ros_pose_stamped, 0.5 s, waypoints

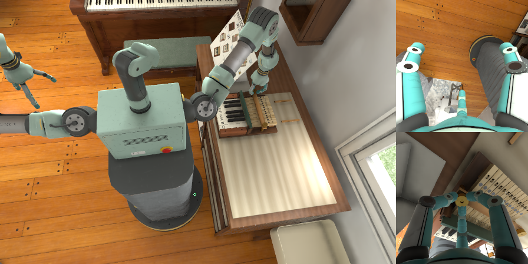R 310 -590 97, 0 0 -100, -100 -4 0, 20, tips 0 -18 146, 16 9 145, -16 9 145. L 289 453 300, 0 0 -100, 64 -77 0, 142, tips 0 82 147, 71 -41 147, -71 -41 147. Base. Camera -415 -82 1082, 46 -13 -88, -18 -98 5
right_pose: {position: {x: 0.3105, y: -0.5899, z: 0.0974}, orientation: {x: 0.722, y: -0.691, z: 0.001, w: 0.001}}
right_gripper: {position: 0.0200}
right_thumb: {thumb_x: 0.0000, thumb_y: -0.0179, thumb_z: 0.1459}
right_index: {index_x: 0.0156, index_y: 0.0086, index_z: 0.1453}
right_middle: {middle_x: -0.0156, middle_y: 0.0095, middle_z: 0.1454}
left_pose: {position: {x: 0.2893, y: 0.4532, z: 0.3002}, orientation: {x: 0.939, y: 0.343, z: -0.002, w: 0.001}}
left_gripper: {position: 0.1421}
left_thumb: {thumb_x: 0.0000, thumb_y: 0.0820, thumb_z: 0.1466}
left_index: {index_x: 0.0711, index_y: -0.0410, index_z: 0.1465}
left_middle: {middle_x: -0.0711, middle_y: -0.0410, middle_z: 0.1465}
base: {forward: 0.0000, left: 0.0000, turn_left: 0.000}

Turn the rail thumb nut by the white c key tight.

right_pose: {position: {x: 0.3099, y: -0.5902, z: 0.0981}, orientation: {x: 0.177, y: -0.984, z: 0.001, w: 0.002}}
right_gripper: {position: 0.0050}
right_thumb: {thumb_x: 0.0000, thumb_y: 0.0036, thumb_z: 0.1344}
right_index: {index_x: -0.0104, index_y: -0.0064, index_z: 0.1283}
right_middle: {middle_x: 0.0104, middle_y: -0.0065, middle_z: 0.1274}
left_pose: {position: {x: 0.2891, y: 0.4532, z: 0.3002}, orientation: {x: 0.939, y: 0.343, z: -0.002, w: 0.001}}
base: {forward: -0.0001, left: 0.0000, turn_left: -0.001}
